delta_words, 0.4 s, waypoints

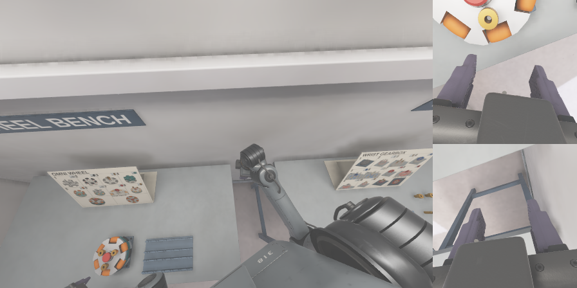R 129 692 176, 0 100 0, 7 0 100, 56. L -523 804 -297, 0 100 0, 86 0 -52, 70. Base. Camera 1808, 0 91 42, 100 0 0

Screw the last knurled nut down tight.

R right 0 L right 8 up 4 near 66 ccw 12 open 20 B500500500
